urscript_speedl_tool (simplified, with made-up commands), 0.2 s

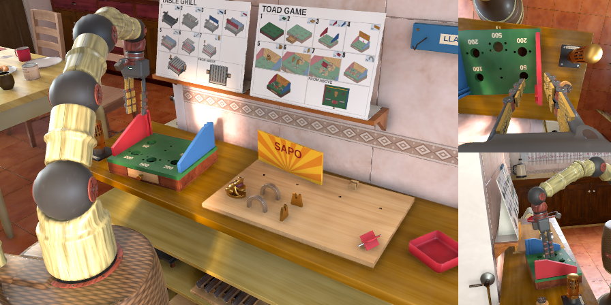R -370 639 1622, -8 99 -11, -87 -2 49, 46. Base. Camera 829, -3 46 89, 100 6 0

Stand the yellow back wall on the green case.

speedl(in_tool([0.013, -0.198, -0.089, 0.07, -0.25, -0.42]), a=5)
rq_move(155)
set_base([0.000, 0.000, 0.00])
